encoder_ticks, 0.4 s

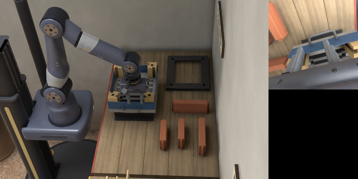R joints 3 15 103 0 62 86, 410 -19 177, 0 0 -100, -100 -1 0, 46. Torso joints 410. Base. Camera 642 -1259 1465, -13 71 -69, 99 11 -8
2085,2223,3215,2049,2756,3027,46,410,0,0,2048

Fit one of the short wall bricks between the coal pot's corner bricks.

2133,2416,3046,2047,2727,2980,46,410,0,0,2048
